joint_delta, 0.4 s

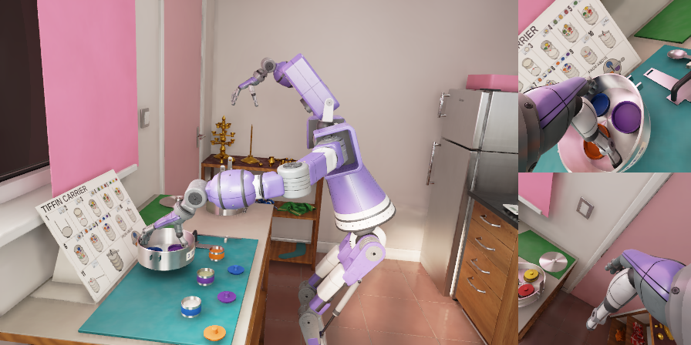R joints 19 124 32 89 115 -76 17, 464 -370 480, 0 0 -100, 100 0 0, 96, tips 15 -12 123, 21 106 124, 4 106 125, -13 107 122. L joints 95 70 -81 68 96 -44 -15, 569 482 76, -2 0 -100, -99 16 2, 96, tips 13 23 115, 21 -129 107, 5 -125 111, -12 -128 106. Torso joints 445. Base. Camera 197 1581 623, 9 -97 -24, -99 -10 6

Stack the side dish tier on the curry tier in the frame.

R500500500501500501500500 L594531468705327427796500t507534466i501495497m497477484r497487490 B500500500
